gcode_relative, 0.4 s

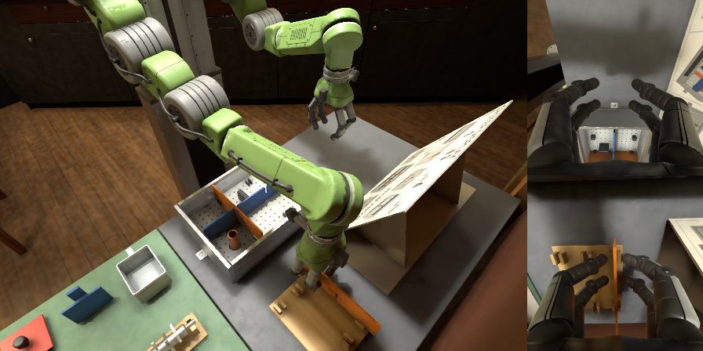R 642 -139 53, -1 0 -100, -1 100 0, 20, tips 19 -18 146, 18 18 146, -18 18 146, -18 -18 146. L 410 160 135, 0 0 -100, 100 0 0, 45, tips 18 31 146, 18 -30 146, -18 -30 146, -18 30 146. Base. Camera 801 -383 660, -54 42 -73, 66 75 -6

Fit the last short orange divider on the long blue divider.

T1 G91 G1 X0.1 Y0.5 Z-4.3 A0.0 B0.0 C0.0 S20.1
T2 G91 G1 X0.0 Y0.0 Z0.0 A0.0 B0.0 C0.0 S45.1
